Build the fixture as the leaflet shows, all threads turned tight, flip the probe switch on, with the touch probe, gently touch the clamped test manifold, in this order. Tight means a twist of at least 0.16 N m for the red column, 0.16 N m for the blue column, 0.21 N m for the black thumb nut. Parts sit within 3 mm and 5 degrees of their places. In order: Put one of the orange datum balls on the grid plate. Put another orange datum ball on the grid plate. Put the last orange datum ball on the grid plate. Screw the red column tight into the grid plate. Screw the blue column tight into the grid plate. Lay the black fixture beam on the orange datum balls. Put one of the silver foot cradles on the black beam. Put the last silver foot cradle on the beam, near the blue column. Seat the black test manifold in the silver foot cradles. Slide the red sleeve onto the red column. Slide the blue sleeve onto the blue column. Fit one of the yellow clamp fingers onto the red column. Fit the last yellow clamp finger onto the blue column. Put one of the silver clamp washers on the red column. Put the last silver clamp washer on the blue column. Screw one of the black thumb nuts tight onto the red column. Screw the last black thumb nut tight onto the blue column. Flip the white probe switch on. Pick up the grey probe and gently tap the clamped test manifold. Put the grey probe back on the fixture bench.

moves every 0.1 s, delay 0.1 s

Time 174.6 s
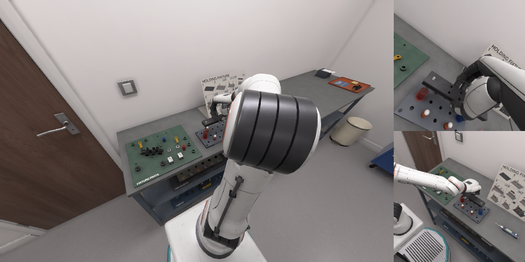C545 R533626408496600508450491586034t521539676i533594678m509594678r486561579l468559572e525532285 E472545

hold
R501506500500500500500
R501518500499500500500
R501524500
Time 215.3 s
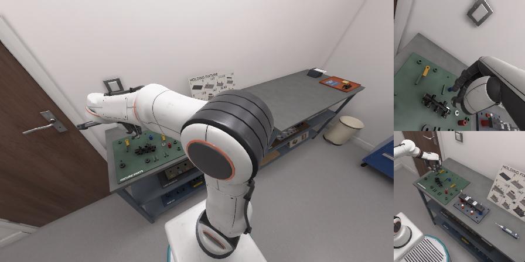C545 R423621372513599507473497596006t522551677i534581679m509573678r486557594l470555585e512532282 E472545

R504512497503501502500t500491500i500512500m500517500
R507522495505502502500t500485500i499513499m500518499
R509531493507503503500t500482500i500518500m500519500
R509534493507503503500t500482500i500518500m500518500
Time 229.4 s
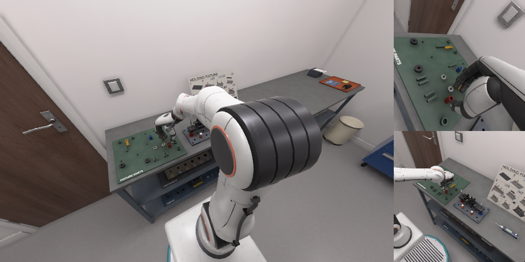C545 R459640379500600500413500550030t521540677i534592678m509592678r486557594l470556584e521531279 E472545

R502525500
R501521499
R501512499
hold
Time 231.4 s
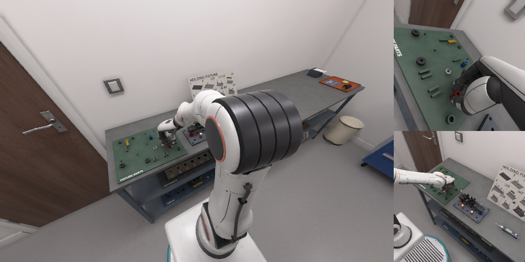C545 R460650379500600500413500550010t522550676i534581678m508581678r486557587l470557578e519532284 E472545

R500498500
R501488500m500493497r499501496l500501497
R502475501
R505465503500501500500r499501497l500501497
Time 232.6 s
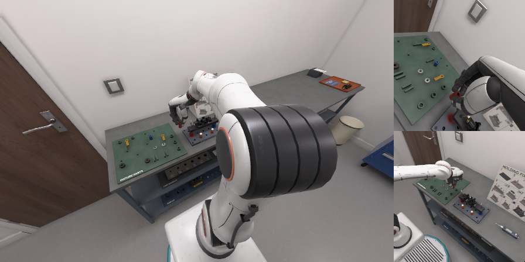C545 R482617394498600501424498565010t522550676i534581678m509581678r486561580l469559572e522531276 E472545

R533478523500508499500
R525489518500506499500
R516501511500504500500
R508504505
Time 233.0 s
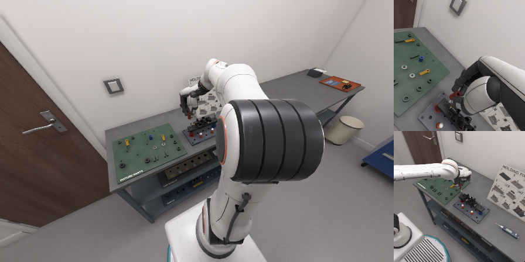C545 R492612402497600501430498571010t522550676i534581678m509581678r486561580l469559572e522531280 E472545

hold
hold
R500499499500500499500
hold
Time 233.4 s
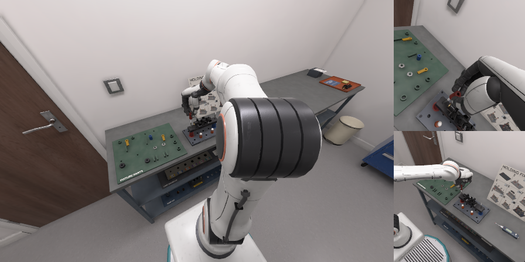C545 R493612402498600501430498572010t522550676i534581678m509581678r486561580l469559572e522531280 E472545

hold
R499502500501500498500
R499504500501500497500
R500504499
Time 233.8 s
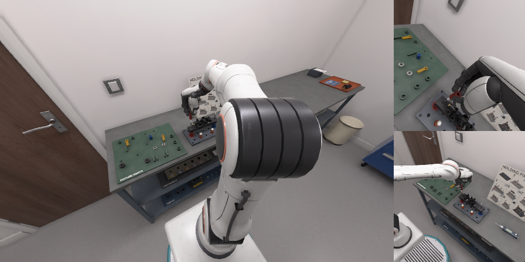C545 R493613403500600501430499572010t522550676i534581678m509581678r486561580l469559572e522531280 E472545

R500503499
R500503499
R500503499
hold
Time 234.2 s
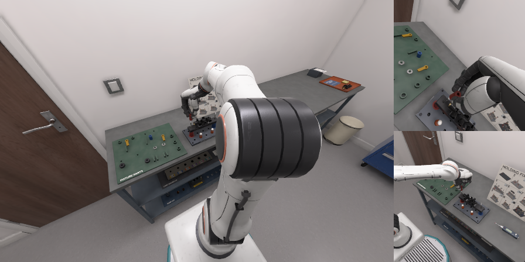C545 R493615402501600501430500572010t522550676i534581678m509581678r486561580l469559572e522531280 E472545

hold
hold
R501508499
R501517499
R500521500
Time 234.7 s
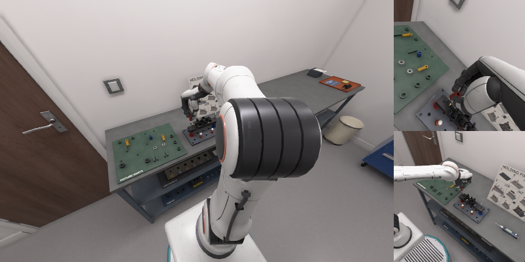C545 R493616402501600502430500572010t522550676i534581678m509581678r486561580l469559572e522531280 E472545

R500521499
R500521499
R501520499
R501517499
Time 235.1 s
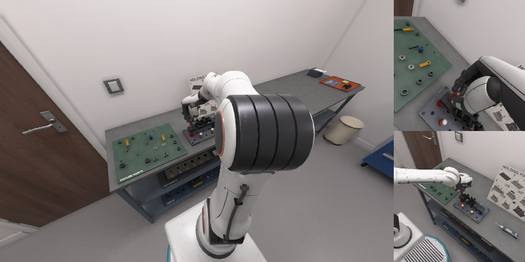C545 R493627402501600501430500571010t522550676i534581678m509581678r486561580l469559572e522532284 E472545

R501511499
R501506499
hold
hold
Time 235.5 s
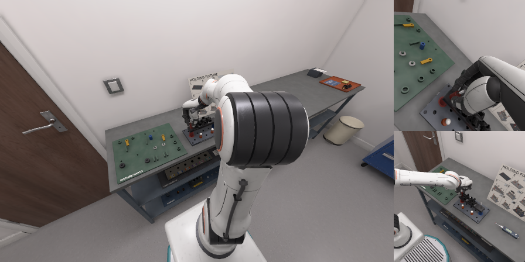C545 R493631402501600501430500571010t522551676i534581678m509581678r486561580l469559572e522532285 E472545

Rt500511497i499494498m500494497
Rt500504499i500498499m500498499
Rt500499500i500501500m500501500
R500498499t500499500i500501500m500501500
R500487499t500498500i499502500m500502500
R500474500t500497500i499502500m500502500
R499464500t500494500i499506500m500506500r500499502l500499502
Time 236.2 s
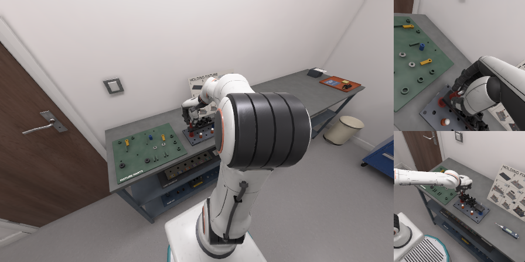C545 R493626402501600502430499572015t522548677i534584678m509585679r486561580l469559572e522532282 E472545

R495464499500501500500t500492500i500509500m500508500r500500505l501497504
R478480497500503500500t500495500i500507499m500507499r500497508l501497507
R461502495499506500500r500498505l501499505
R453515495499507500500m500501500r500496506l500499503
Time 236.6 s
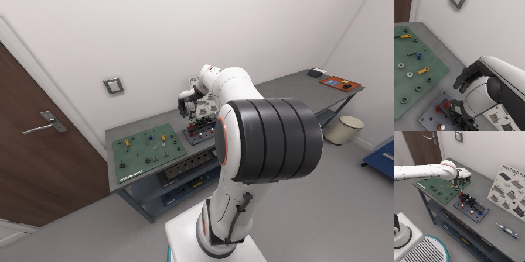C545 R486617402501600502433499574030t521541677i533592678m509592678r486559586l470556578e521531279 E472545

R452517494500507500500r500498505l500500502
R452517494501507501500l500500502
R452516494501507501500i500500501r500500503l501500502
R453516494500507501500r500501502l501500502
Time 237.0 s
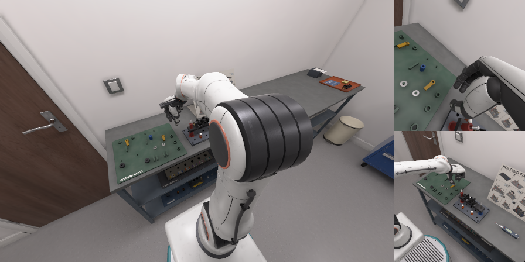C545 R466624400501600500442500581030t521541677i533592677m509593678r486557592l469556581e520531281 E472545

R451517494500507501500l501500503
R452517494501507501500
R452517494501506501500l500500502
R452516494501506501500
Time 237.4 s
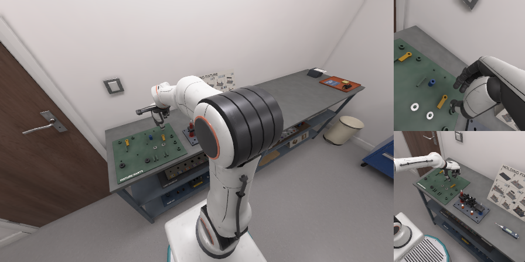C545 R444631397501600500451501587030t521541677i533592678m509593678r486557593l470556584e515532287 E472545

R456517494500506501500
R467517495500505501500
R480517497501503501500
R491510498
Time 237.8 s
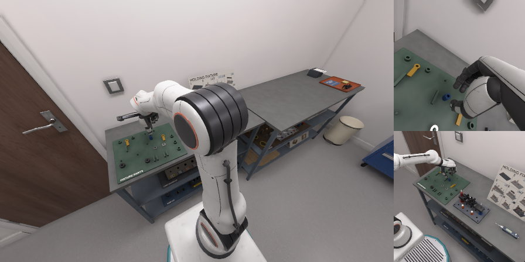C545 R428639395501600500458501591030t521541677i533592678m509593678r486557593l470556584e507535294 E472545

hold
R502499500500500501500
hold
hold
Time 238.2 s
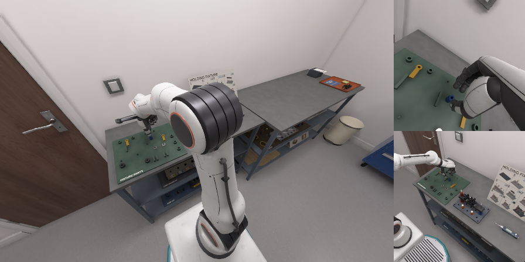C545 R426641395500600500459500591030t521541677i533592678m509593678r486557593l470556584e505535295 E472545

R502510500
R503521500
R502525500
R502520500
